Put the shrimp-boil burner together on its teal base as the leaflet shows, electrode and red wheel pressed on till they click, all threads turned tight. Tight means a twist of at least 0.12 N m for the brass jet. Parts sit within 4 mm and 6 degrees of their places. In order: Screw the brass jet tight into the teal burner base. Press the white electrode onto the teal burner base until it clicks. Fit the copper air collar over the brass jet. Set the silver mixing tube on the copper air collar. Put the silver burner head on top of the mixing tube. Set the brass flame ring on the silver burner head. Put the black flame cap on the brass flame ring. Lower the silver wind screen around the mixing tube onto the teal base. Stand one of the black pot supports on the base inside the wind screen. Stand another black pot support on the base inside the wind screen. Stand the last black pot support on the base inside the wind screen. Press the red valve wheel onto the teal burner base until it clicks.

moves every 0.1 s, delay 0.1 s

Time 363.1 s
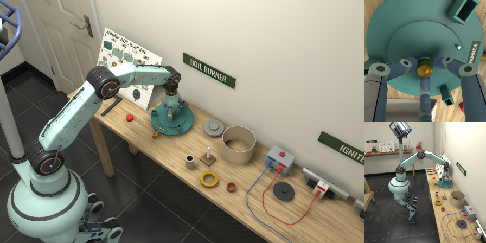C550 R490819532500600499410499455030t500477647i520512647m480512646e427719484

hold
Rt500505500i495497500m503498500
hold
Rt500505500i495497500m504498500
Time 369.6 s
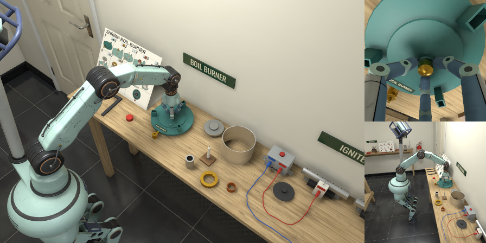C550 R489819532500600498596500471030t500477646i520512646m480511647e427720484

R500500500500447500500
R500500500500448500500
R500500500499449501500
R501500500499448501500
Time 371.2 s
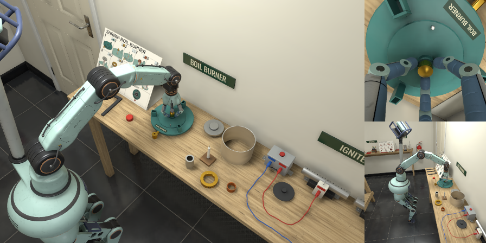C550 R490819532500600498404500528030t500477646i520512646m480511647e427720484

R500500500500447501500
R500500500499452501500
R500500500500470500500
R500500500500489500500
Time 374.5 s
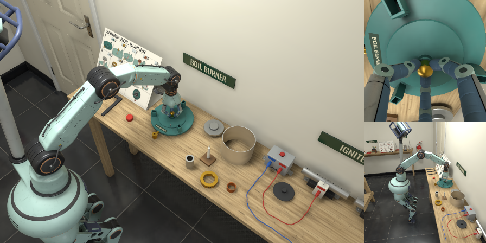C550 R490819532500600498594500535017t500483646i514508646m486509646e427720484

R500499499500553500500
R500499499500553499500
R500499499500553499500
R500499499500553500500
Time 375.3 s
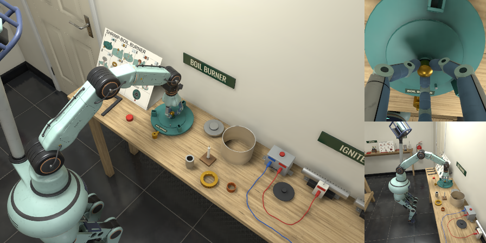C550 R490819532500600498534498406017t500483646i514508646m485508646e427720484

R500499500500552499500
R500499500500552500500
R500499500500552500500
R500499500500549499500
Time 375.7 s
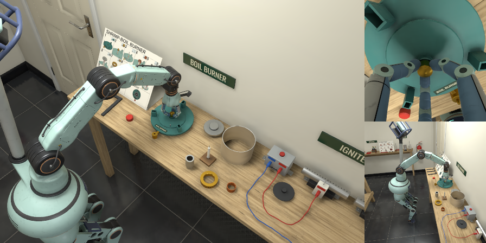C550 R490819532499600498458498409017t500483646i514508646m485508646e427720485

R500499500500531499500
R500499500500511500500
Rt500521488i474486481m526483481
Rt500517492i479489487m521486487
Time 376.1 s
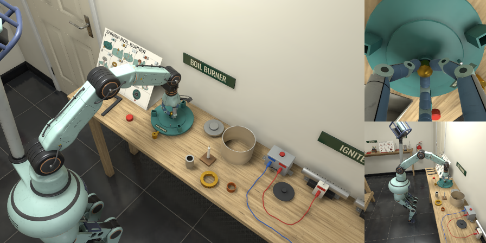C550 R490819532499600498434498425017t500483646i514508646m485508646e427720485

hold
hold
Ri480488487
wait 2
R500499500t500509496i489494494m512493494
Rt500501500i499500500m501500500
Rt500498500i502501500m498501500
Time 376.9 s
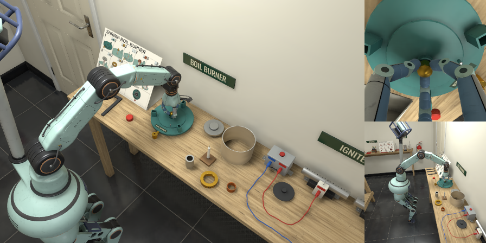C550 R490819532499600498435498424019t500482646i514509646m484508647e427720484

Rt500496500i503502500m497502500
hold
hold
Ri502500500m499501500
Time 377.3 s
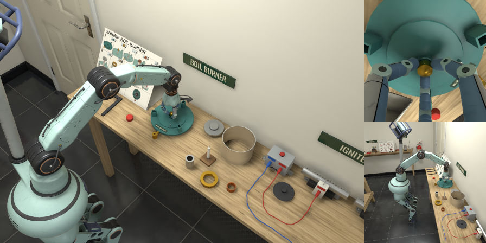C550 R490819532500600498435498424027t500478646i517511646m481510647e427720485

Rt500499500i502500500
R500500500500488500500
R500500500500467500500
R500500500500452500500
R500500500500448500500i501500500
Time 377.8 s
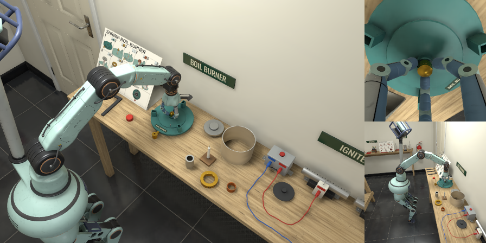C550 R490819532500600498462498408028t500478647i519511646m481511647e427720484

R500500500500446501500
R499500500500446501500
R500500500500447500500
R500500500500447500500
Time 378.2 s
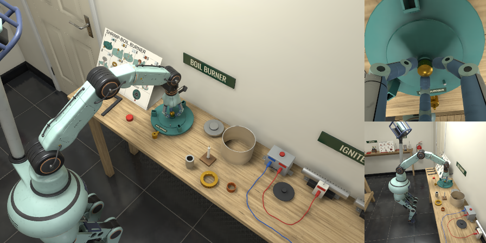C550 R490819532500600499541499409029t500478647i520511646m481511647e427720484

R500500500499447501500
R500500500499447501500
R500500500500447501500
R500500500500447500500
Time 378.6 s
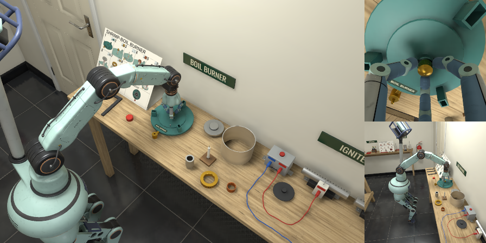C550 R490819532500600498594500466029t500478647i520511646m481511647e427720484

R500500500500447500500
R500500500500446501500
R500500500500459501500
R500500500500481500500
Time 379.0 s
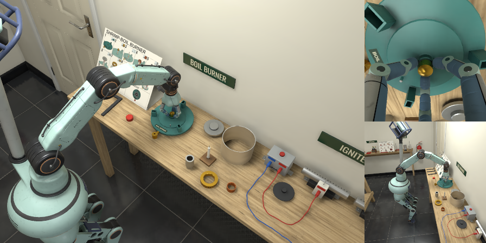C550 R490819532500600499591501542029t500478647i520511646m481511647e427720484

R500500500500495500500
hold
hold
hold
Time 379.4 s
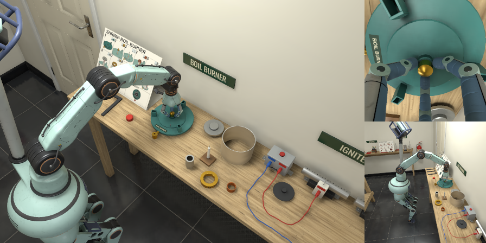C550 R490819532500600499586501550029t500478647i520511646m481511647e427720484

hold
hold
R500501500
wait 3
Rt500505500i496498500m505497499
hold
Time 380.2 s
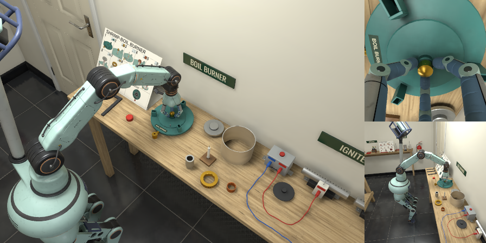C550 R490819532500600499586501550027t500479647i519511646m481510647e427720484

Rt500505500m505497500
Rt500501500i496498500m500501500
Rt500505498i494497498m506497497
Rt500514493i483490490m518490489
Rt500519490i478487486m523487485
Rt500517491
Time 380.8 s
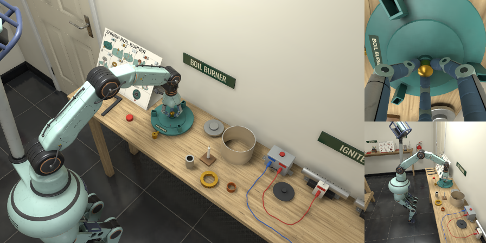C550 R490819532500600499586501550018t500483646i515509646m485508646e427720484

Ri480488487m521488487
R500499500500501500500
R500499500500508500500
R500499500500519500500
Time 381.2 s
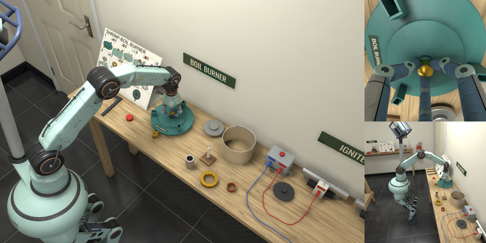C550 R490819532500600499588501548018t500483646i515508646m485508646e427720484

R500499500500526500500
R500499500500527499500
R500499500500528499500
R500499500500528500500
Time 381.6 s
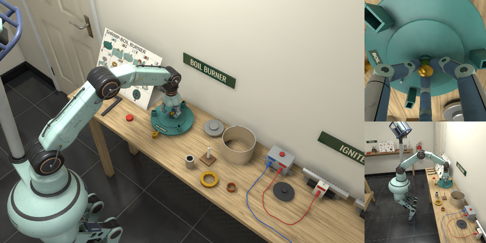C550 R490819532500600498599500513018t500483646i515508646m486509646e427720484

R500499500500528500500
R500499500500528499500i478490487m519486487
R500499500500527499500
R500499500500527500500
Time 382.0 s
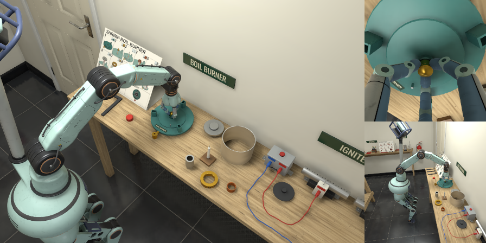C550 R490819532500600498596499471018t500483646i515508646m486508646e427720484

R500499500500528500500
R500499500500528500500
R500499500500527499500t500518491i477490486m520485486
R500499500500528499500t500520489i474489483m523483483
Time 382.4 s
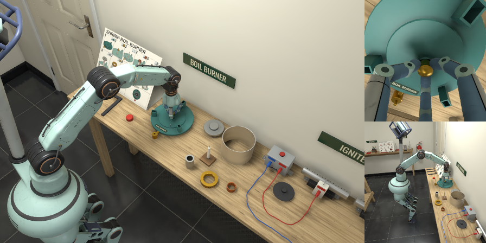C550 R489819532500600498576499435018t500483646i516507646m487509646e427720485

R500500500500495500500t500521488i472489481m523481482
Ri471490481m522480482
hold
hold
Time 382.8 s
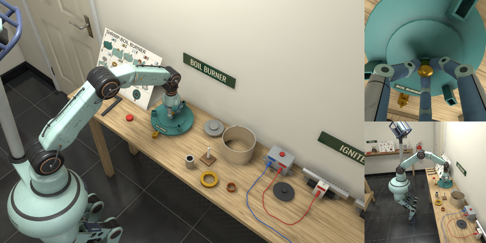C550 R490820532500600498576499434017t500483646i515508645m486508646e427720485

hold
R500500500500507500500t500526484i468485476m529479476
R500500500500513500500t500532478i462482466m535476466
R500500500500515500500i461482465m536475465
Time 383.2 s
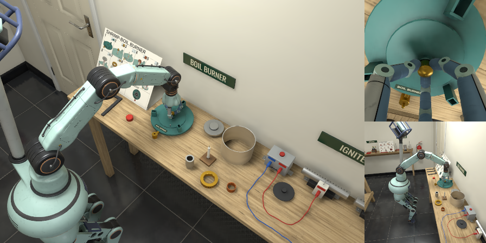C550 R489820532500600498569499428017t500484646i515507645m487509645e427720485

R500499500500514500500t500532478m535474465
R500499500500509500500i460483465m534473465
hold
hold
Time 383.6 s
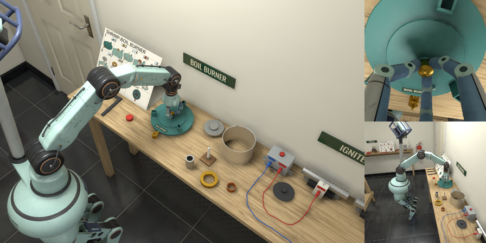C550 R489820532499600498559499420017t500484645i516506645m488510645e427720485

Ri459484465m533472466
hold
hold
R501498500i458485464m533471465
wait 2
Rt500518491i476490486m520485486
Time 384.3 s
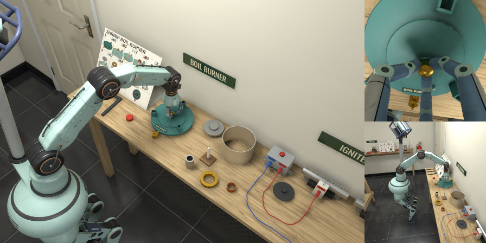C550 R489820532499600498559499420016t500484645i516507645m487510645e427720485

Rt500501500i500499500m501500500
Rt500498500i502501500m499501500
Rt500496500i503502500m497502500
R500500500t500498499m498501499
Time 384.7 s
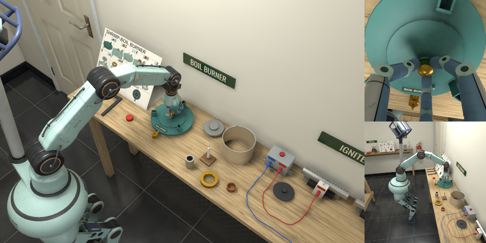C550 R490819532499600498559499419023t500480646i518507646m485512646e427720485

hold
Rm498500500
Rt500498500i500502500m497500500
Rt500498501i501503500m497500501
Rt500498501m497500501
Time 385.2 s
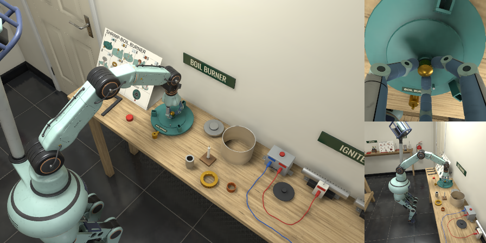C550 R489819532499600498559499419027t500478646i519510646m482512646e427720485

Ri501502501
Rt500499500
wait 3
R500501500
hold
hold
